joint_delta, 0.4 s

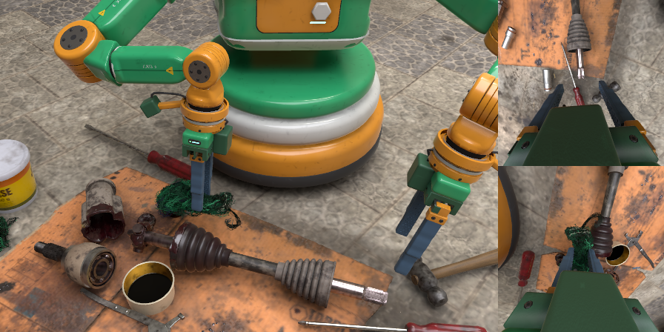R joints 52 47 -69 127 56 -101 -3, 309 -161 109, 12 -9 -99, 96 -26 14, 27. L joints 76 36 -79 75 86 -78 -71, 447 129 145, 8 -24 -97, -94 29 -15, 70. Torso joints 54. Camera 860 -92 655, -75 1 -66, 2 100 0

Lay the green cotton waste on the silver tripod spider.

R507508513486510500502499
